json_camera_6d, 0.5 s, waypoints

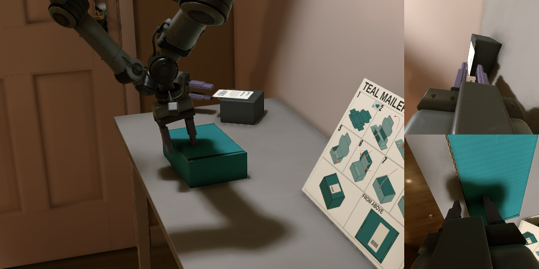R -53 24 1696, 20 89 40, 93 -30 21, 54. L 21 -134 2116, 94 16 -29, -4 92 38, 24. Base. Camera 706, -4 -93 -36
{"right": {"position": [-0.053, 0.024, 1.696], "rotation": [-0.313, -0.329, 0.891, 0.929, -0.303, 0.214], "gripper": 0.054}, "left": {"position": [0.021, -0.134, 2.116], "rotation": [-0.331, 0.343, -0.879, -0.043, 0.925, 0.378], "gripper": 0.024}, "base": [0.000, 0.000, 0.000]}

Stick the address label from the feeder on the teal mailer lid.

{"right": {"position": [-0.054, 0.031, 1.698], "rotation": [-0.317, -0.329, 0.890, 0.930, -0.289, 0.225], "gripper": 0.054}, "left": {"position": [0.045, -0.129, 2.108], "rotation": [-0.323, 0.344, -0.882, -0.052, 0.924, 0.379], "gripper": 0.024}, "base": [0.000, 0.000, 0.000]}
